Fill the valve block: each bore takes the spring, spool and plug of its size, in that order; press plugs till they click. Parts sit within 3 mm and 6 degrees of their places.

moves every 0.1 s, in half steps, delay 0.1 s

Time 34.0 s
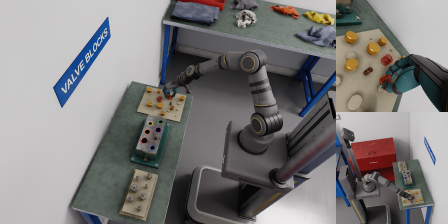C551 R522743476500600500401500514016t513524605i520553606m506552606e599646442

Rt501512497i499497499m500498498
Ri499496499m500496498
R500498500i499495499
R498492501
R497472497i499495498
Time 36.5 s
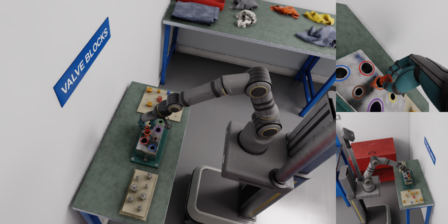C551 R494721405500600500401500514015t513525604i520552605m506552605e588634399

R501502502
hold
hold
R499500504
R499504504
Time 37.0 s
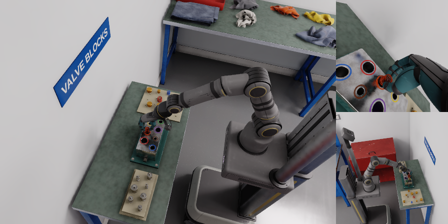C551 R494722405500600500401500514015t513525604i520552605m506552605e587634399

R499508504
R501512502
R501512502
R501512502
R501510502
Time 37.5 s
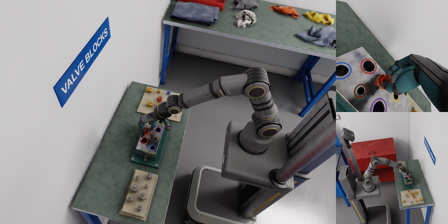C551 R494724405500600500401500514015t513525604i520552605m506552605e586635399

R501508502
hold
Rt501508498i499496499m499497499
Rt500503500i500499500m500499500
Rt500499500i500501500m500501500
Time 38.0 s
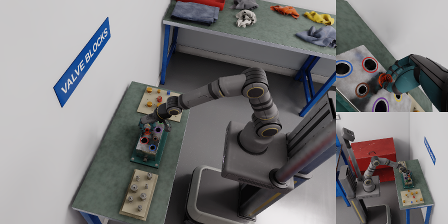C551 R494726405500600500401500514015t513525604i520552605m506552605e586635399

R500500500t500499500i500501500
Rt500498500i500502500m500502500
Rt500498500i500502500m500503500
Ri500502500
Ri500502500m500503500
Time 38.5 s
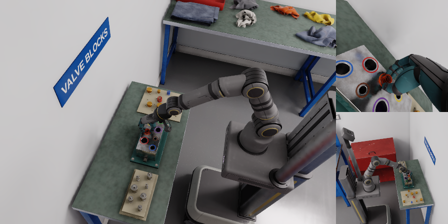C551 R494726405500600500401500514020t512523604i520555605m505554605e586635399

hold
Rm500502500
Ri500501500
Rt500499500
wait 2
R502482506
R506466513t500503500i500497500m500497500
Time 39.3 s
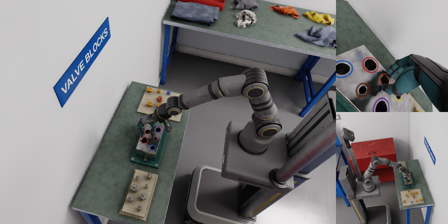C551 R494726405500600500401500514024t512521604i520557605m506558605e586635399

R516456537t501502500i500499500m500499500
R530458562500498500500t501507499i499497499m500497499
R543472588t500501500i500499500m500499500
R551488602t500503500i500498500m500498500
R553504608t500499501i500500501
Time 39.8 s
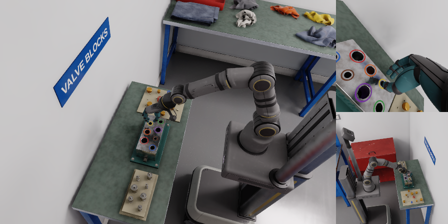C551 R500718416500600500401500514017t513525604i520555605m506555605e592632404

R553514608t500501500
R554522607t500506498i499497499m500497499
R555524609t499500500i500499500m500499500
R554524612500498500500t500499501i500499500
R553524610t500497501
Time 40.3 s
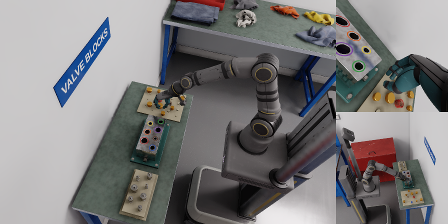C551 R512722439500600500401500513013t513528604i520553605m506553605e598631415

R553528610e517514555
R551534604
R542550586
R532562564
R518564536
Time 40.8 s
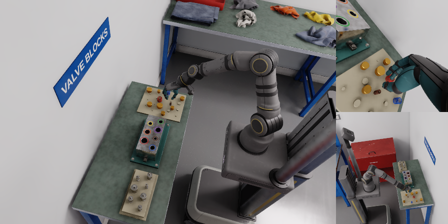C551 R522730461500600499401500513015t513525604i520553605m506553605e602635428

R509554516
R501536504
hold
hold
R500500500
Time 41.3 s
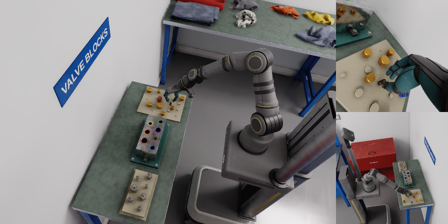C551 R524739464500600500401500513015t513525604i520553605m506553605e602640436

hold
R500502500
R500514500
R500526500t500503500i500497500m500498500
R501526502t500505500i500495500m500496500
R501516502t500505500i500494500m500496500
Rt500505500i500494500m500495500
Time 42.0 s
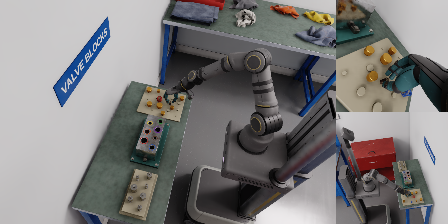C551 R524742464500600500401500513012t513527604i520551606m506551605e601642438

R499502498t500505500i500494500m500495500
R500502500t500499500i500499499m500495500
R498504501t500504498i500497498m500500499
Rt501509497i499496498m500499498
Rt501514495i499495498m499498498
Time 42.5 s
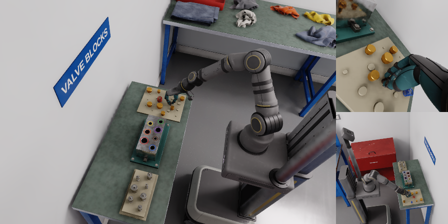C551 R524743464500600500401500513005t513529605i520546605m506546605e601643439

R500498500t501512496m499496498
R500492500
R499472498i498494498
R497452490t502509497
R489434466
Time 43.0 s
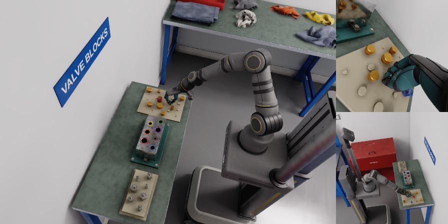C551 R524742464500600500401500513002t512532604i521547605m505547604e602642438

R481426437
R473428410
R469434394
R467440387
R466442385
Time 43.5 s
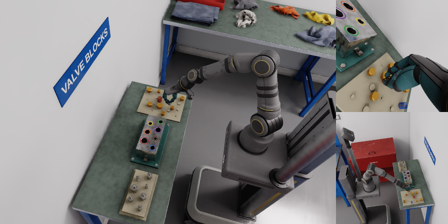C551 R520727450500600500401500513003t512532604i520547606m505547604e602632423

R465446381
R465452379
R464462377
R464470375
R463476373
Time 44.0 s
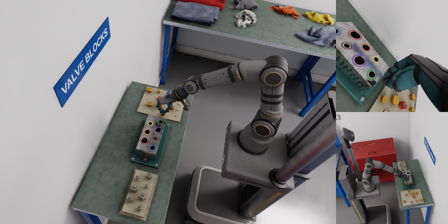C551 R512716424500600500401500513003t512532604i520547606m505547604e603628407

R464484375
R468506391
R474532412
R485550444
R493552473
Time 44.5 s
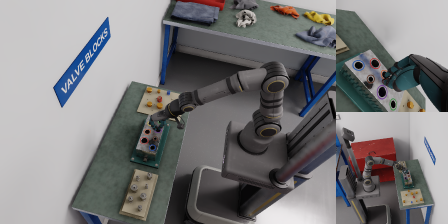C551 R505715399500600500401500513003t512532604i520547606m505547604e599629399

R498536492
hold
hold
hold
hold
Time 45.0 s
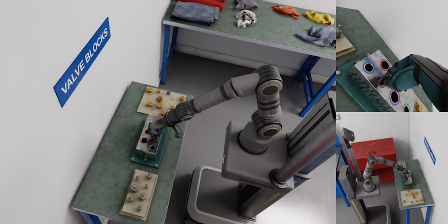C551 R504722396500600500401500513003t512532604i520547606m505547604e595630397

R501500502
R501502502
R501506502
R501510502t501509497i498492497
R501512502
R501512502
R501510502
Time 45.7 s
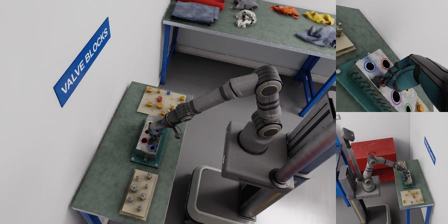C551 R504724396500600500401500513003t512532604i520547605m505547604e594631397

R501508502
hold
hold
R501502502t501505499i499496499m500498500
Rt501500500i500499500m500499500
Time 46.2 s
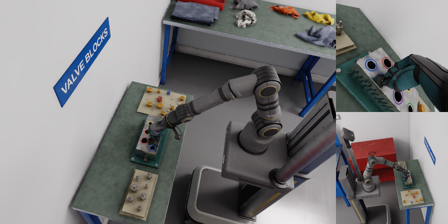C551 R504725396500600500401500513003t512532604i520547605m505547604e593631397

Rt500499500i500501500m500501500
Rt500499500i500502500m500502500
Rt500498500i500503500m500503500
Rt500498500i500503500m500503500
Rm500503500
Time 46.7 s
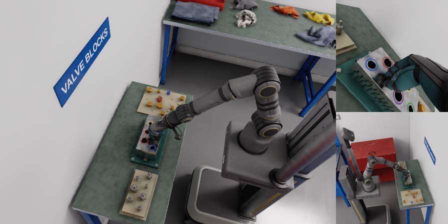C551 R505726396500600500401500513008t512529604i520550606m505549605e593631397

Rt500498500i500503500m500502500
hold
hold
Rt501499500m501501500
hold
